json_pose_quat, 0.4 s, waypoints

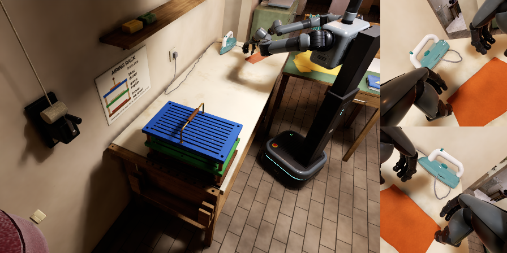R 704 -115 926, -7 0 -100, 97 24 -7, 34, tips 17 21 124, 26 72 125, 6 72 124, -15 72 121. L 684 58 924, -7 -1 -100, -100 -1 7, 33, tips 17 -22 123, 26 -72 124, 6 -72 125, -15 -72 121. Base. Camera -592 1613 1885, 59 -43 -69, -58 -81 0
{"right": {"position": [0.704, -0.115, 0.926], "rotation": [0.027, -0.617, -0.786, 0.023], "gripper": 0.034, "thumb": [0.017, 0.021, 0.124], "index": [0.026, 0.072, 0.125], "middle": [0.006, 0.072, 0.124], "ring": [-0.015, 0.072, 0.121]}, "left": {"position": [0.684, 0.058, 0.924], "rotation": [0.029, 0.711, -0.703, -0.024], "gripper": 0.033, "thumb": [0.017, -0.022, 0.123], "index": [0.026, -0.072, 0.124], "middle": [0.006, -0.072, 0.125], "ring": [-0.015, -0.072, 0.121]}, "base": [0.000, 0.000, 0.000]}

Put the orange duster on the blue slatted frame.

{"right": {"position": [0.710, -0.113, 0.927], "rotation": [0.020, -0.621, -0.783, 0.018], "middle": [0.006, 0.072, 0.125]}, "left": {"position": [0.693, 0.061, 0.924], "rotation": [0.022, 0.710, -0.704, -0.020], "gripper": 0.034, "thumb": [0.017, -0.021, 0.123]}}
